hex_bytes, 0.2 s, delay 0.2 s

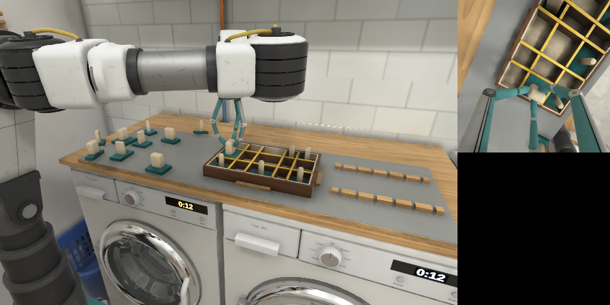R 3 342 805, -2 100 -2, -39 -3 -92, 23, tips 0 -17 199, 15 9 199, -16 10 199. Base. Camera 427, -1 43 90, 100 2 0

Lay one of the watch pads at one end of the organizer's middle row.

8037F783E800800800F46800800800800800800800800800800800800
